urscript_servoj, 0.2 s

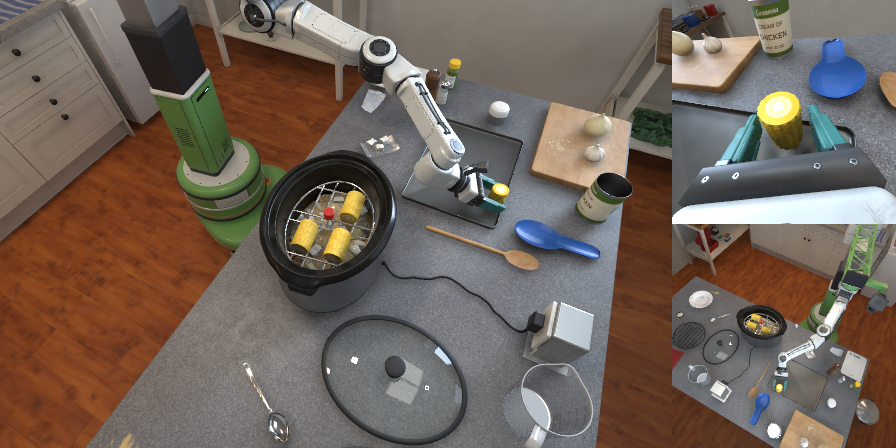R joints 5 81 105 42 -27 -56 88, 1101 -229 37, 87 21 -45, 23 -97 0, 66. Torso joints 459. Base. Camera 916 -1010 886, -21 53 -82, 94 33 -3
servoj([0.0810, 1.4203, 1.8271, 0.7256, -0.4726, -0.9819, 1.5335])
rq_move(75)
set_torso([0.459])
set_base([0.000, 0.000, 0.0000])

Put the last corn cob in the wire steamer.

rq_move(146)
set_base([0.000, 0.000, 0.0004])
